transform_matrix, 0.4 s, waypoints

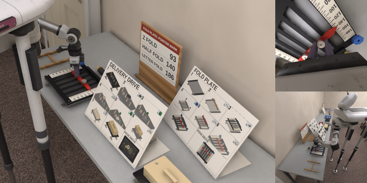R 571 33 841, 1 -1 -100, 82 57 0, 24. Base. Camera -598 -1050 1909, 69 41 -60, 53 -84 3
matrix: -0.566 0.825 0.011 0.571 0.825 0.566 -0.012 0.033 -0.016 0.002 -1.000 0.841; gripper: 0.024
base: 0.000 0.000 0.000

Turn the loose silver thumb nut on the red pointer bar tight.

matrix: 0.359 0.933 0.008 0.570 0.933 -0.359 -0.008 0.036 -0.005 0.010 -1.000 0.842; gripper: 0.000
